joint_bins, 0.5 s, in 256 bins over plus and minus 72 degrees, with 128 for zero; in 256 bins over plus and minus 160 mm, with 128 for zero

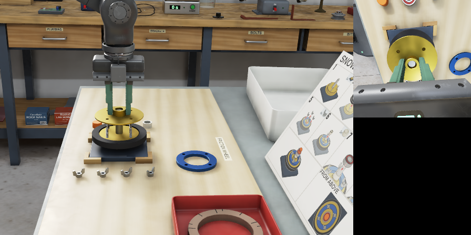R joints -8 31 89 0 60 -84, 531 0 114, 0 0 -100, 100 2 0, 29. Torso joints 436. Base. Camera 581 -1016 500, 7 93 -37, 100 -7 4

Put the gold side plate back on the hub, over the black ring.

128 131 130 128 123 128 45 128 128 128 128
